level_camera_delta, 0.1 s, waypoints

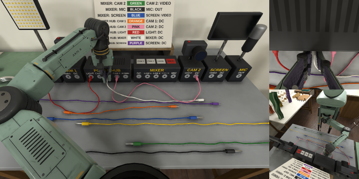R -140 442 513, 0 100 3, 100 0 2, 10. Base. Head 0 46. Camera 1323, 0 72 70, 100 0 0

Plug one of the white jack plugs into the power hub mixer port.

R500501510502499500490 B500500500 E497496
